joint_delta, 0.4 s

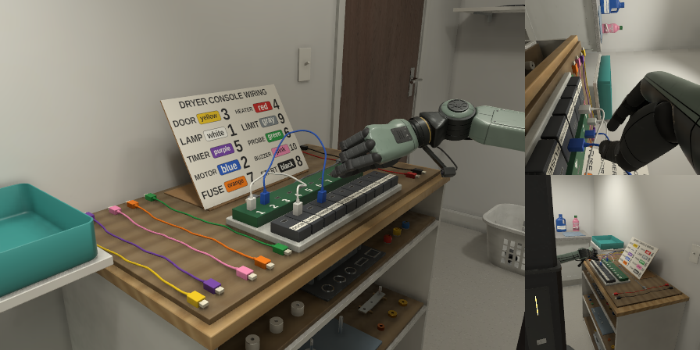R joints 78 -10 105 62 -45 -118, 317 -466 980, 23 -79 -57, 95 6 31, 6, tips 19 40 148, 21 76 149, 8 52 88, -14 48 78. Torso joints 786. Base. Camera 1087 -28 1267, -72 -62 -32, -65 76 0

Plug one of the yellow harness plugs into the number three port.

R471571567381349711504t501496501i500502501m499500502r500500502 B500500500
